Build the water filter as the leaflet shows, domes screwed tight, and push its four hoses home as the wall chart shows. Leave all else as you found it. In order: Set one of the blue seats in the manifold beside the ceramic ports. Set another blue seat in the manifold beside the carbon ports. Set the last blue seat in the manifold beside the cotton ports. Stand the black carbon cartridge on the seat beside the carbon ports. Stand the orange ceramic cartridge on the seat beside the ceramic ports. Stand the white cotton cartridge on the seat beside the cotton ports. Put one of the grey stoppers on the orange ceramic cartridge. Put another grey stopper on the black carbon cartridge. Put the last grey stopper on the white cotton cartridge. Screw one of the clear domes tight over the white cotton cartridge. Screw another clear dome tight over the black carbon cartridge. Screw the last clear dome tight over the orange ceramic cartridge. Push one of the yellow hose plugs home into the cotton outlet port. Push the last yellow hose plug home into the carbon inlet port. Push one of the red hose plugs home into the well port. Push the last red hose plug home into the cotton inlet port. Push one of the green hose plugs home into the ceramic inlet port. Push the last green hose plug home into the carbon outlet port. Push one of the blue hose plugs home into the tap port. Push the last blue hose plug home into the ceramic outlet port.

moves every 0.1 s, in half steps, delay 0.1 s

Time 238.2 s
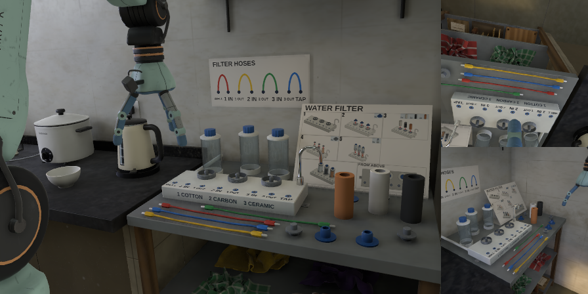C516 R465550442500600499431501572142t500418647i571541647m429541647e443455364

hold
R502492500
R502476502e500478500
R502464502500500498500e498458502
R503464505e497450504
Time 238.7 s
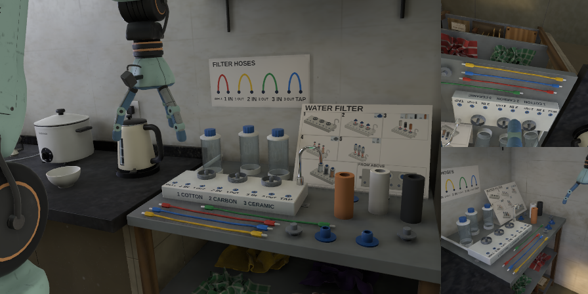C516 R465546442500600500431501572142t500418647i571541647m429541647e443454364

R502484502500500502500e499468506
R496498497
hold
R495500493
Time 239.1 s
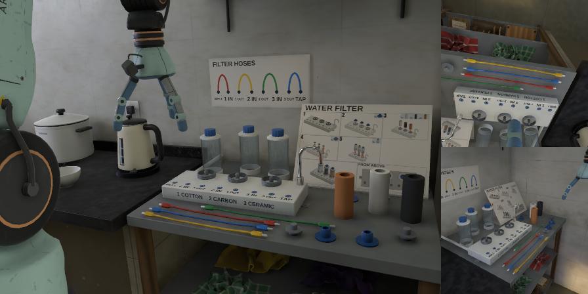C516 R466543442500600500431500572142t500418647i571541647m429541647e443446365

R500496498500500500500
hold
B501501500
B507503500
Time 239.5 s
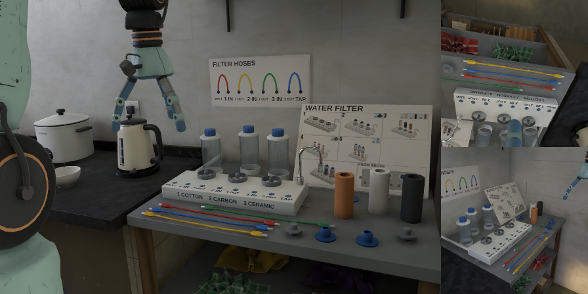C516 R465543442500600500431500572142t500418647i571541647m429541647e443447365

B516508500
B526514500
B535519500
B543522500
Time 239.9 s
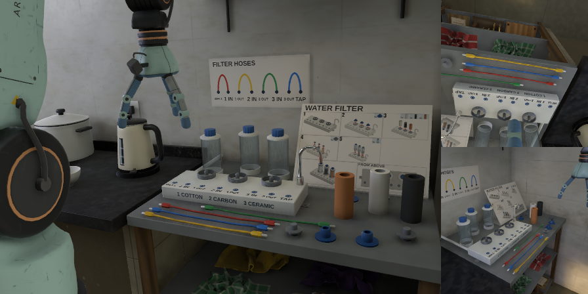C516 R468542450500600500431500572142t500418647i571541647m429541647e445447371

B549526501
B554529501
B557530500
B559531500
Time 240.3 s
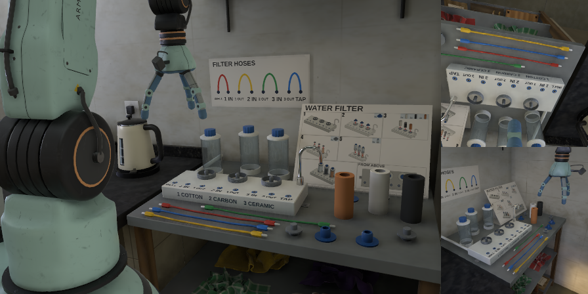C516 R477543477500600500431500572142t500418647i571541647m429541647e455447400

R500500500 B559531501
B557530501
B553528500
B548525500
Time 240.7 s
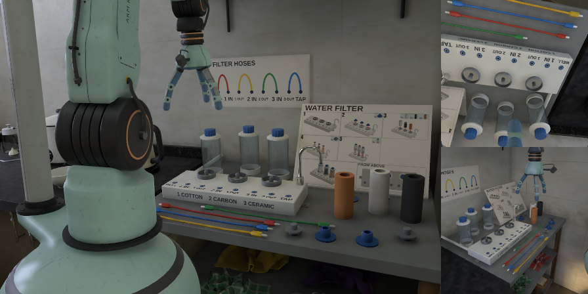C516 R485543505500600499431500572142t500418647i571541647m429541647e463447427

B541522500
B533518500
B524513500
B515507501
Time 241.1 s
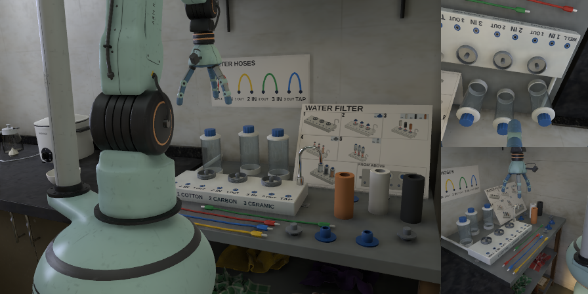C516 R490543521500600499431500572142t500418647i571541647m429541647e469447444

hold
hold
hold
hold
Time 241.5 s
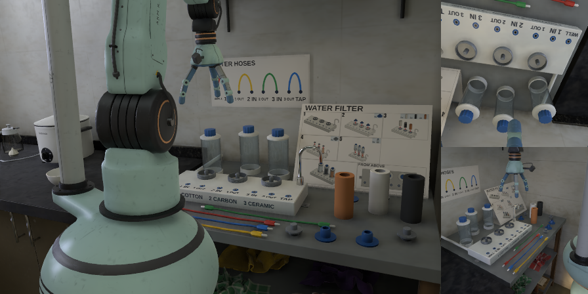C516 R491542521500600500430500572142t500418647i571541647m429541647e469447445

hold
hold
hold
hold
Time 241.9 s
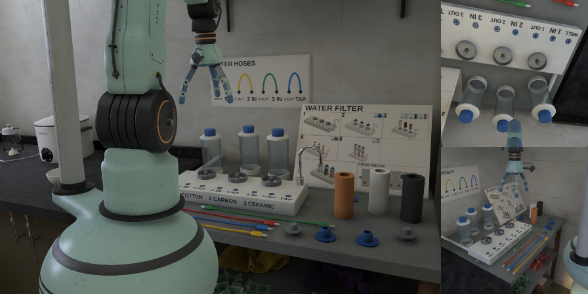C516 R491543522500600500431500572142t500418647i571541647m429541647e469447445

R520512487500504500500t500507500i494497500m506497500
R542526472500508500500t500512500i490494500m510494500
R563540456500514500500t500511500i490494500m510494500
R572550448500518500500t500509499i491495499m509495499
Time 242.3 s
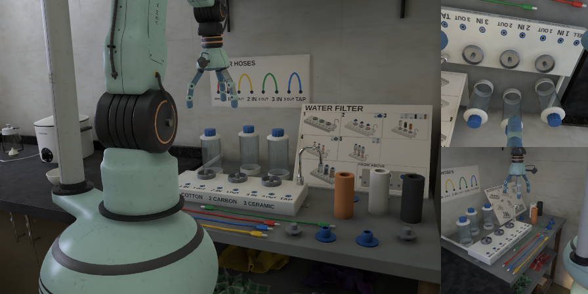C516 R499548517499600500435500576126t500429647i561535647m439535647e471447444

R579556445500520498500t500506500i491495500m509495500
R579556445500522498500t500505500i490495500m510495500
R579558443498526498500t500505500i490494500m510494500
R579558445498528498500t500507500i490494500m510494500
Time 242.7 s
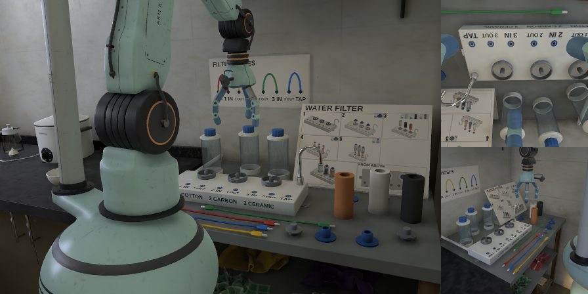C516 R516560505499600500449500586104t500436647i550529647m450529647e476448446

R579560445500528498500t500508500i490494500m510494500
R581560445500528498500t500508500i490494500m510494500
R581558445498530498500t500508500i490494500m510494500
R581560445498530498500t500508500i490494500m510494500
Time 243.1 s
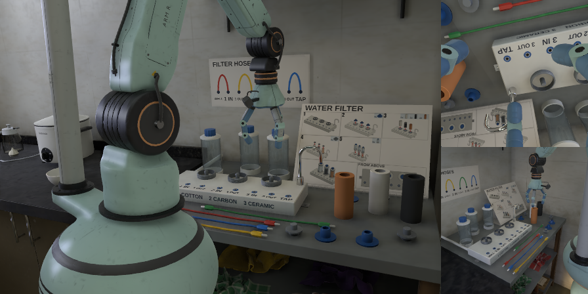C516 R533573493499600500468500595079t500446647i539522647m461522647e486452449

R579560445500530498500t500509500i489494500m511494500
R579560445500530498500t500511500i489494500m511494500
R579560445498530498500t500512500i490494500m510494500
R578560447498530498500t500512500i495497500m505497500
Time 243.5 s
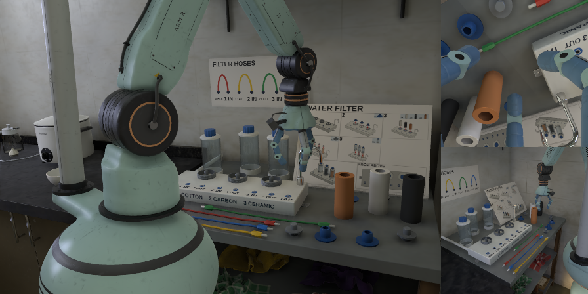C516 R550586481499600500490500600052t500459647i526515647m474515647e501458452

R578560447500528498500t500512500i496498500m504498500
R578560447500528498500t500506500
R579562445498526498500t500507498i489493496m512493496
R578562447498524498500t500505500i499499500m501499500
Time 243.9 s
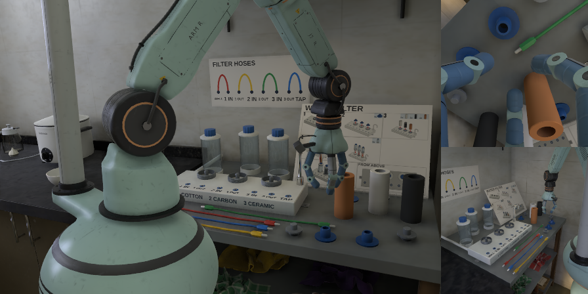C516 R567599469499600500511500599036t500470646i521512646m479512646e517468450

R576562448500522498500t500508498i492495497m507495497
R574560450500520498500t500502501i505503502m495503502
R561550458498514498500
R543538470498508498500
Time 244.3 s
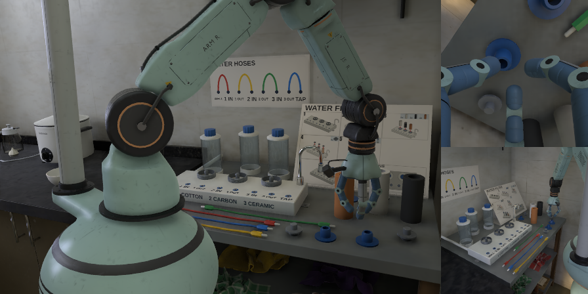C516 R582612459499600500525500597032t500475646i520512646m480512646e530480447

R520520487500504498500
R507506497
Rm499500500
hold
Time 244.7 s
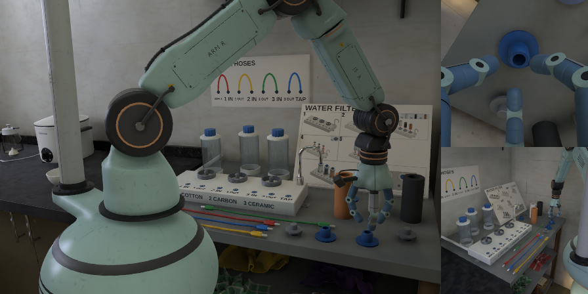C516 R585614457500600500526500596036t500474647i523513647m478513647e533483446

R500504502
R497520506
R495538509
R495544507
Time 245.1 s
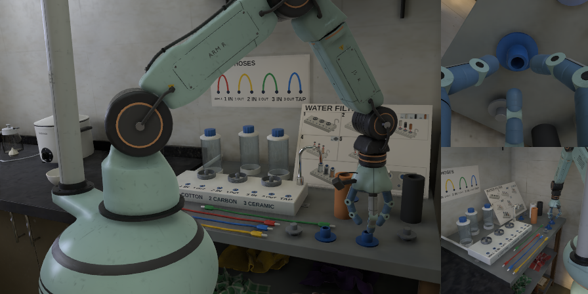C516 R584618458500600500526500596036t500474647i523513647m477513647e534485447

R498542502
R500526500
hold
hold
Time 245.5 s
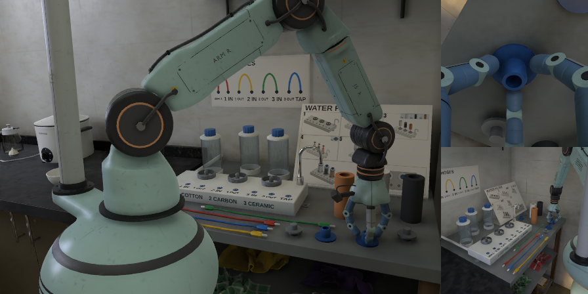C516 R584624458500600500526500597036t500474647i523513647m477513647e536489448

hold
Rt500506500i495497500m506497500
hold
Rt500506500i494497500
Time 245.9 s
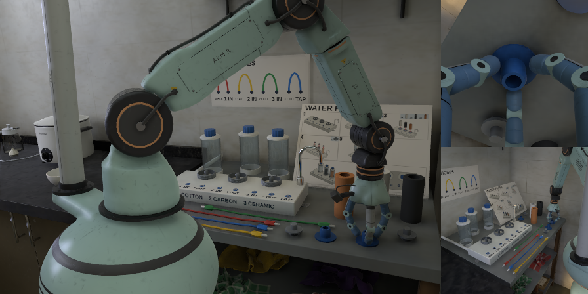C516 R584624458500600500526500597031t500477647i521512647m479512647e536489448

Rt500506499i494497499m506497499
Rt500506500i494497500m506497500
Rt500503499i496497498m504498498
Rt500507496i490494494m510494494
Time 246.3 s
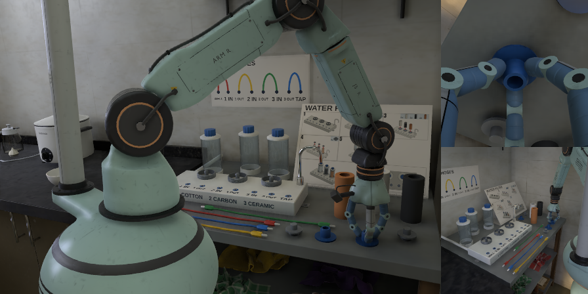C516 R584624458500600500526500597022t500482648i517510648m483510648e536489448

Rt500512493i484490490m516491490
R496490499t500513493i483490490m517490490
R490470499500498500500
R475452505500494500500
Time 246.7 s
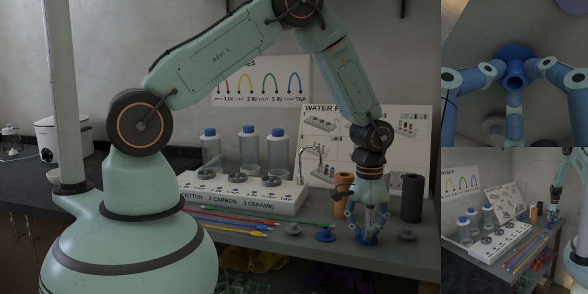C516 R583621458500600500526500597020t500483646i515509646m484509646e535487448

R453444519500490500500
R436442537500488500500i484490491
R429446557500484500500
R429456571500482500500
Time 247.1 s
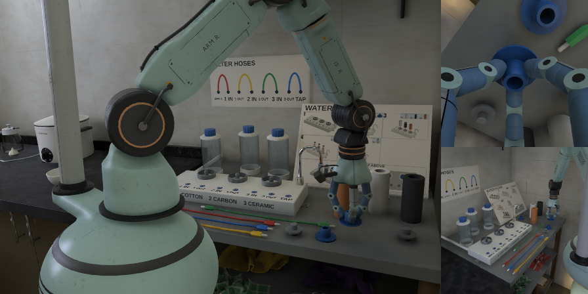C516 R571609466501600500517500599020t500483646i515509646m484509646e524475451

R432466579500480502500
R435472586500478502500
R437476590500476502500
R440480592500476502500
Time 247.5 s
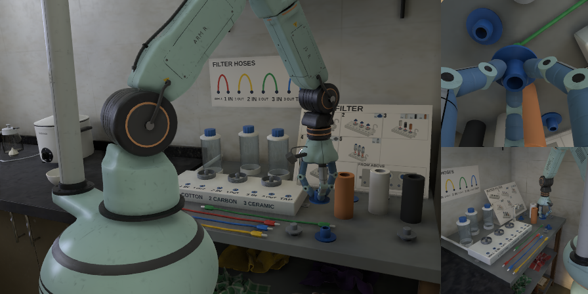C516 R556603483501600500500500600020t500483646i515509646m484509646e513469459

R444484595502476502500
R448488596502478502500
R452492598502478500500
R453498602500478500500
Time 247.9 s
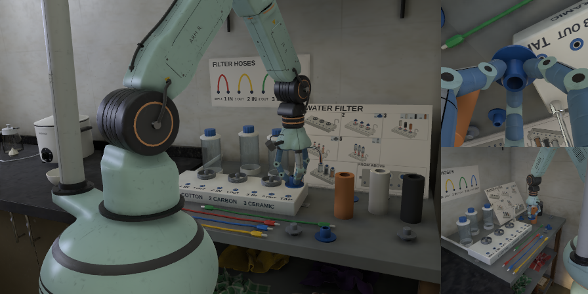C516 R544600504501600500483500599020t500483646i515509646m484509646e505469468

R459502603500480500500
R467508604502482502500
R475516602502482502500
R485520589502486500500
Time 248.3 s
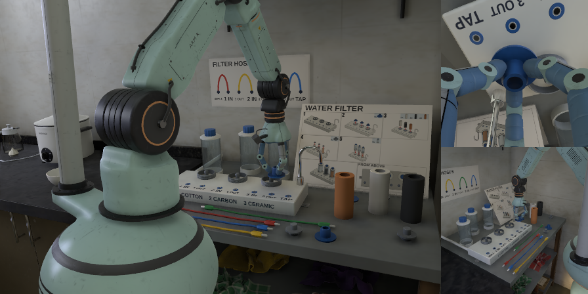C516 R537601526500600499469501595020t500483646i515509646m484509646e502475480

R498522568502490500500
R504518541
R504510517
hold
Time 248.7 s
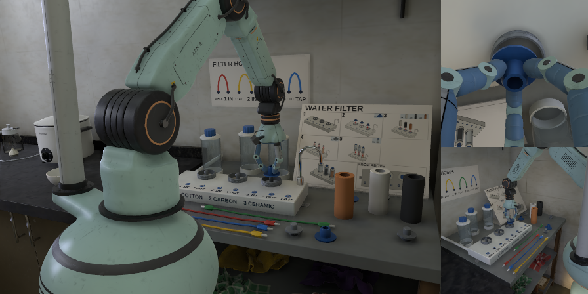C516 R537605537500600499465501594020t500483646i515509646m484509646e502481485

hold
Rt500512495m517492491
R500502502
R498510502502500498500
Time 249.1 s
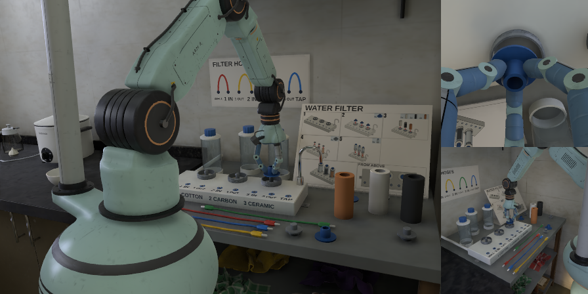C516 R536605537500600500465500594020t500483646i516509646m484509646e502481486

R498518502504500499500
R498522500
R500528500
R500532500
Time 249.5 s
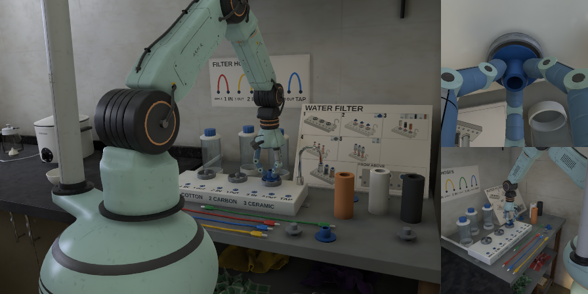C516 R536610537501600502465499594020t500483646i516509646m484509646e503483487

R500524500
R500510500
hold
hold
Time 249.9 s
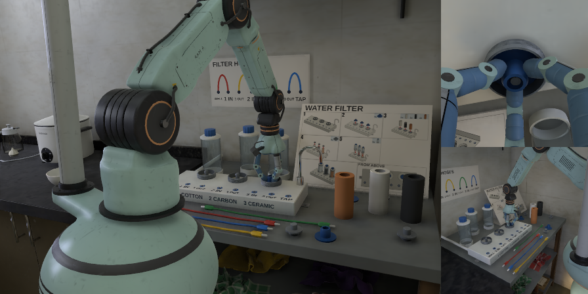C516 R536613537501600502465499594020t500483646i516509646m484509646e504485488

Rt500506497i492494496m509495496
Rt500499500i499500500m501500500
Rt500498500i502501500m498501500
Rt500496500i503502500m497502500
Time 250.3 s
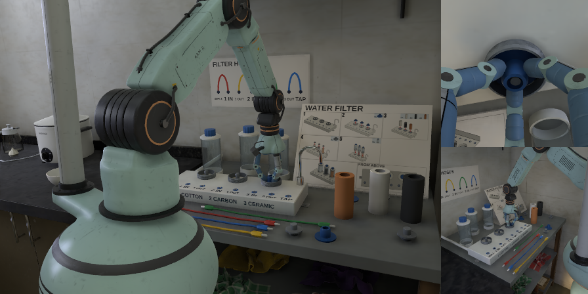C516 R536613537501600502465499594023t500481646i517510647m483510647e504485488

Rt500493500i507504500m494504500
Rt500492500i508504500m493504500
Rt500491501i508505500m493504500
Rt500490501i509505501m492504500
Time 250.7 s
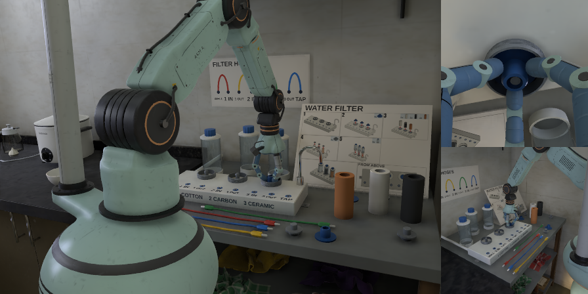C516 R536613537501600502465498594028t500478645i519511645m480511645e504485488

Rt500490502m492504501
Rt500489503i509505503m492505502
Rt500492503i507504503m494504502
R500502498t500499501i499500500m502500500
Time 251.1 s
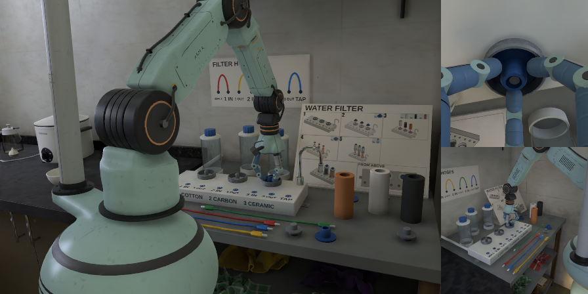C516 R536613537501600502465498594030t500477644i520511644m479511644e504485488

R500488498t500503499i494497498m507497498
R500464498t500505498i491495497m510495497
R500438500t500496502i504503503m496502503
R500422500
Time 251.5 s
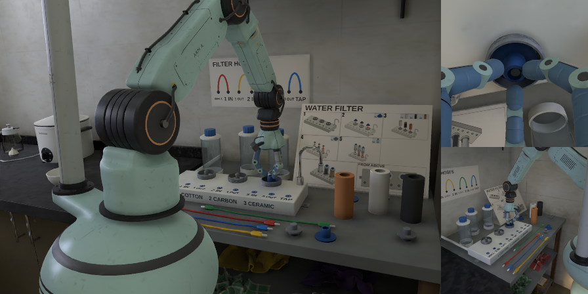C516 R536606537501600502465498594020t500480644i515508643m485509643e502481485

R503426505
R508448515i504502501
R522462531498502500500m499501500
R543468551498506500500
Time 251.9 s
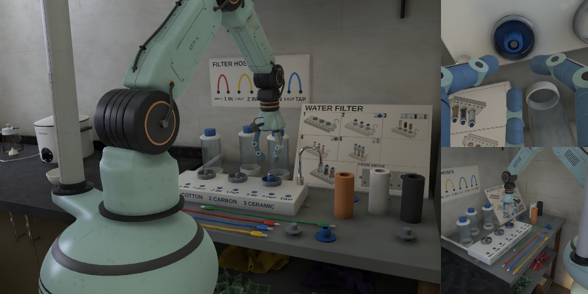C516 R538593540501600502465499594036t500474646i523513647m477513647e500477483

R565470554500508502500
R586474547500508502500
R599484530500508500500
R605494513500510498500
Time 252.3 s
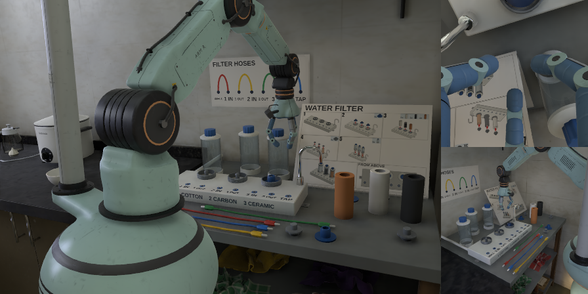C516 R556587550500600501471499596037t500474647i523513647m477513647e508488487

R606506495500512498500
R606516479500512500500
R598528464500510500500
R590538452500510498500
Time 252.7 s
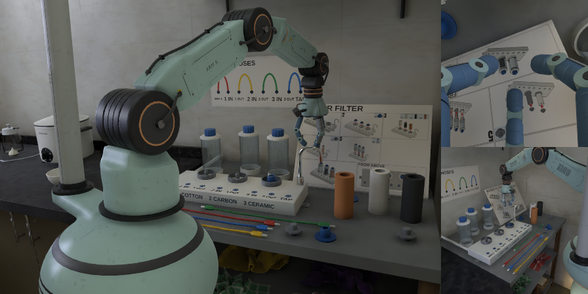C516 R578590546499600500479500598037t500474647i523513647m477513647e520503487

R579546443500510498500
R566554437500510498500
R550562430500510498500
R533568426500508500500
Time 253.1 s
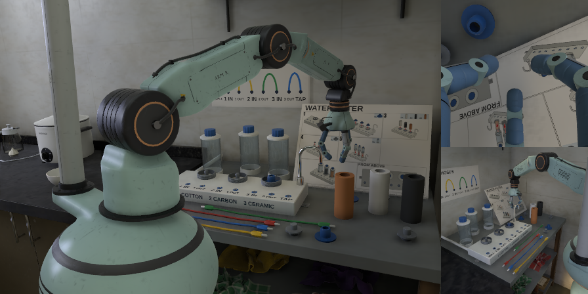C516 R593602533500600500487500599037t500474647i523513647m477513647e529510482

R519560436500506500500
R507548451
R501530468
R500512486
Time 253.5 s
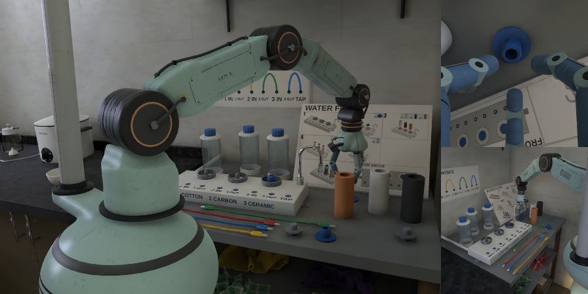C516 R595613522500600500489500599037t500474647i523513647m477513647e532510477

R501502496
R500500500500502500500
hold
hold
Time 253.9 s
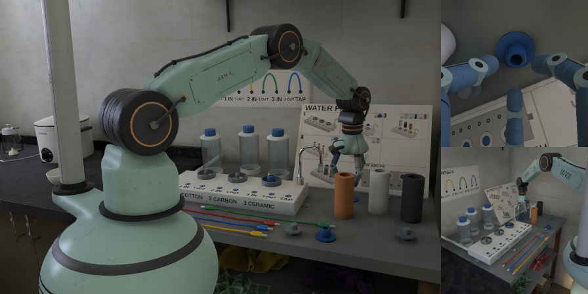C516 R595613521500600500490500600037t500474647i523513647m477513647e532510477

R500524502i499500500
R499546504
R499554504
R500548502
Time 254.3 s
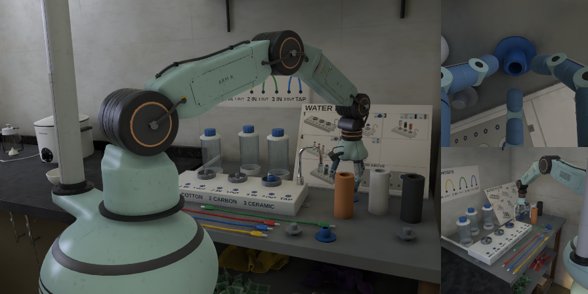C516 R595621522500600500490500600036t500474647i522513647m477513647e533515478

R500528502
R500510500
hold
hold
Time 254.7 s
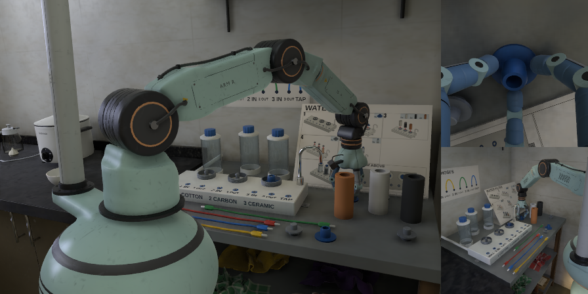C516 R595624522500600500490500600036t500474647i522513647m477513647e534518479

Rt500505500i496497500m504497500
hold
Rt500505500i496497500m504497500
Rt500505500i495497500m505497500
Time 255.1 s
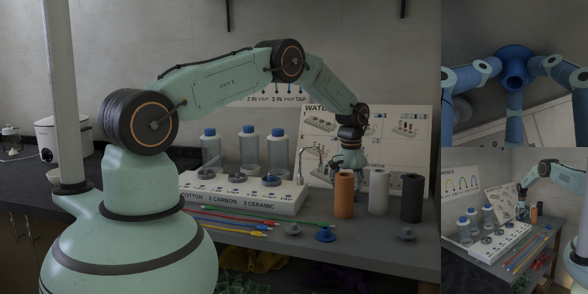C516 R595624522500600500490500600027t500478647i519511647m481511647e534518479

Rt500505500i495497500m505498500
Rt500505500i495497500m505497500
Rt500503499i496497498m504498498
Rt500507496i490494494m510494494
